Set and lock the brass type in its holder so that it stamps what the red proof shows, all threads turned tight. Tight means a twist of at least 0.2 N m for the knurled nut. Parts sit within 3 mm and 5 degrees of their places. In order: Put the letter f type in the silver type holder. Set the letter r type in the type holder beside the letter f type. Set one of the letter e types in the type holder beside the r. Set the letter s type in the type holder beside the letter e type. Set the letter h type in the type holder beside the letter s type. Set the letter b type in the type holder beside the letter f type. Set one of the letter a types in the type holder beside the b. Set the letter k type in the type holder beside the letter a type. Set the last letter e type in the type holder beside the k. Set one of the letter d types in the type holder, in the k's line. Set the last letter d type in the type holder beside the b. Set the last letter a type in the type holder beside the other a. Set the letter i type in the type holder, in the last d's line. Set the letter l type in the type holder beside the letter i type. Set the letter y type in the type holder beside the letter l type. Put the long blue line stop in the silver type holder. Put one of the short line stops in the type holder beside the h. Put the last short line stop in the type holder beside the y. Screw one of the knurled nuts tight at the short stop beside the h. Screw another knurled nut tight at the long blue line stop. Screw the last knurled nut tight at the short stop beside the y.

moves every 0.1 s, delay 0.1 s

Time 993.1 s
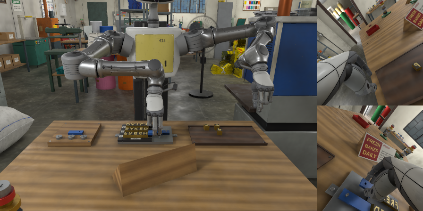C520 R498608471496600500499500400019t515531634i526566635m507567635r489547560e413545497 L604586487500600500493500600014t515471634i516427636m507453580r489457571e641509589

R499506501t500517495
R499504501500497500500t500517495
R499501500500493500500t500517495
R499500501500498500500t500516495
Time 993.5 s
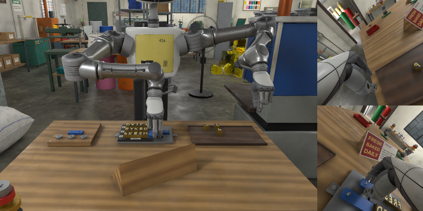C520 R498610471496600500502500400019t515531634i526566635m507567635r489547560e412546498 L604586487499600500493500600014t515471634i516427636m507453580r489457571e641509589

R499499502500512500500t500517495m500493497
R499500502500514500500t500517495
R499501501500503500500t500516495
R499502501500495500500t500516496m499491497
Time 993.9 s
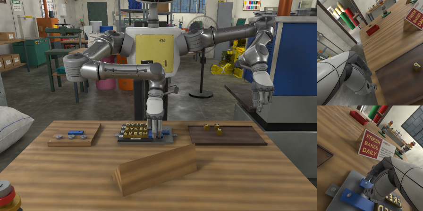C520 R498611471496600500493500400019t515532634i526566635m508568635r489547560e415547497 L604586487499600500493500600014t515471634i516427636m507453580r489457571e641509589

R499503501500494500500t500516496
R499502501t500516496
Rt500516495
Rt500516495
